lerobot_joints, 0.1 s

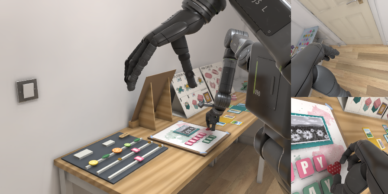R joints 30 106 -108 123 6 -56 163, 58 -570 43, 0 1 -100, 5 -100 -1, 15, tips 17 26 107, 17 66 108, 6 45 63, -10 42 56, -22 42 51. L joints 94 59 -49 112 79 -107 46, 417 284 495, 0 0 -100, -100 0 0, 96, tips 15 12 123, 21 -106 124, 4 -106 125, -13 -107 122, -28 -104 102. Torso joints 385. Base. Camera 473 798 609, -4 -96 -27, -100 5 0
{"right_j1.pos": 30.1, "right_j2.pos": 105.8, "right_j3.pos": -108.3, "right_j4.pos": 123.5, "right_j5.pos": 6.4, "right_j6.pos": -56.1, "right_j7.pos": 162.8, "right_grip.pos": 16, "right_thumb_x.pos": 16.7, "right_thumb_y.pos": 25.5, "right_thumb_z.pos": 106.8, "right_index_x.pos": 17.2, "right_index_y.pos": 66.2, "right_index_z.pos": 108.4, "right_middle_x.pos": 6.3, "right_middle_y.pos": 45.0, "right_middle_z.pos": 62.6, "right_ring_x.pos": -10.0, "right_ring_y.pos": 42.2, "right_ring_z.pos": 56.2, "right_little_x.pos": -21.8, "right_little_y.pos": 41.9, "right_little_z.pos": 50.7, "left_j1.pos": 94.4, "left_j2.pos": 58.8, "left_j3.pos": -49.4, "left_j4.pos": 112.4, "left_j5.pos": 79.0, "left_j6.pos": -106.8, "left_j7.pos": 46.1, "left_grip.pos": 100, "left_thumb_x.pos": 15.0, "left_thumb_y.pos": 12.0, "left_thumb_z.pos": 123.1, "left_index_x.pos": 21.1, "left_index_y.pos": -105.7, "left_index_z.pos": 124.2, "left_middle_x.pos": 4.0, "left_middle_y.pos": -106.2, "left_middle_z.pos": 125.3, "left_ring_x.pos": -12.5, "left_ring_y.pos": -106.9, "left_ring_z.pos": 121.5, "left_little_x.pos": -28.1, "left_little_y.pos": -104.4, "left_little_z.pos": 102.2, "t1.pos": 385.0, "forward.pos": 0.0, "left.pos": 0.0, "turn_left.pos": 0.0}

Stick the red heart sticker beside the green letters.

{"right_j1.pos": 30.5, "right_j2.pos": 105.7, "right_j3.pos": -115.7, "right_j4.pos": 119.9, "right_j5.pos": -1.4, "right_j6.pos": -52.5, "right_j7.pos": 169.8, "right_grip.pos": 0, "right_thumb_x.pos": 16.7, "right_thumb_y.pos": 28.9, "right_thumb_z.pos": 104.5, "right_index_x.pos": 18.3, "right_index_y.pos": 59.4, "right_index_z.pos": 105.7, "right_middle_x.pos": 6.3, "right_middle_y.pos": 45.0, "right_middle_z.pos": 62.5, "right_ring_x.pos": -10.6, "right_ring_y.pos": 41.7, "right_ring_z.pos": 56.9, "right_little_x.pos": -21.1, "right_little_y.pos": 41.1, "right_little_z.pos": 51.2, "left_j1.pos": 94.3, "left_j2.pos": 58.8, "left_j3.pos": -49.5, "left_j4.pos": 112.5, "left_j5.pos": 78.9, "left_j6.pos": -106.7, "left_j7.pos": 46.1, "left_grip.pos": 100, "left_thumb_x.pos": 15.0, "left_thumb_y.pos": 12.0, "left_thumb_z.pos": 123.1, "left_index_x.pos": 21.1, "left_index_y.pos": -105.7, "left_index_z.pos": 124.2, "left_middle_x.pos": 4.0, "left_middle_y.pos": -106.2, "left_middle_z.pos": 125.3, "left_ring_x.pos": -12.5, "left_ring_y.pos": -106.9, "left_ring_z.pos": 121.5, "left_little_x.pos": -28.1, "left_little_y.pos": -104.4, "left_little_z.pos": 102.2, "t1.pos": 385.7, "forward.pos": 0.1, "left.pos": -0.1, "turn_left.pos": 0.0}
